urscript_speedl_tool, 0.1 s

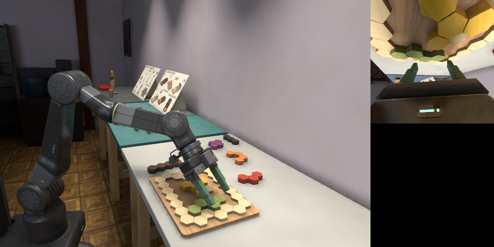R 102 373 573, 55 74 -40, 58 0 81, 76. Camera 1245, 1 29 96, 100 -3 0

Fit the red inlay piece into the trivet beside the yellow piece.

speedl(in_tool([-0.027, 0.105, -0.029, 0.00, 0.00, 0.00]), a=5)
rq_move(144)
